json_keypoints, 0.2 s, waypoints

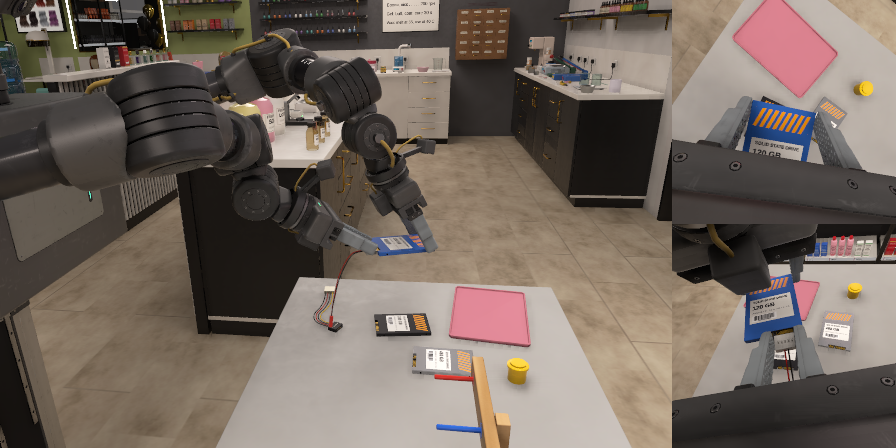R 604 108 188, 78 32 -53, 38 -92 0, 23. L 696 159 183, 42 17 -89, 38 -93 0, 69. Camera 688 -707 524, -15 93 -34, 99 15 -3
{"right": {"points": [510.6, 69.0, 251.7, 596.1, 127.8, 187.9, 612.5, 88.2, 187.8]}, "left": {"points": [645.4, 139.0, 290.4, 712.7, 118.2, 183.5, 679.4, 200.5, 183.4]}}

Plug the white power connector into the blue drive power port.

{"right": {"points": [514.3, 70.4, 249.5, 604.7, 118.8, 186.5, 612.4, 100.4, 186.5]}, "left": {"points": [645.2, 138.6, 290.4, 710.5, 122.3, 183.5, 680.9, 195.5, 183.4]}}
